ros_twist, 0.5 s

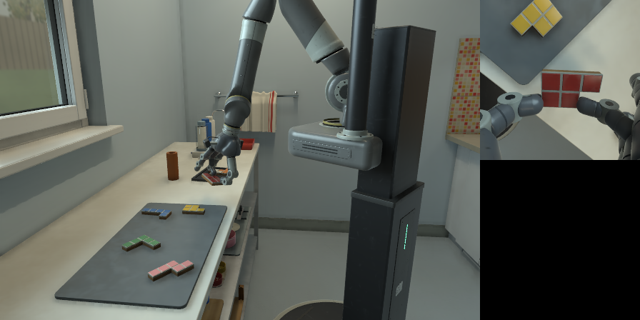R 425 213 99, 25 15 -96, 96 -14 23, 40, tips 0 -33 159, 30 98 175, 0 31 161, -30 98 176. Camera -468 965 479, 69 -67 -26, -70 -72 -1

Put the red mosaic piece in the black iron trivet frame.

twist: {linear: {x: 0.091, y: -0.076, z: 0.005}, angular: {x: -0.28, y: -0.18, z: 0.79}}
gripper: {position: 0.025}
thumb: {thumb_x: 0.000, thumb_y: 0.000, thumb_z: 0.000}
index: {index_x: 0.000, index_y: 0.000, index_z: 0.000}
middle: {middle_x: 0.000, middle_y: 0.000, middle_z: 0.000}
ring: {ring_x: 0.000, ring_y: 0.000, ring_z: 0.000}
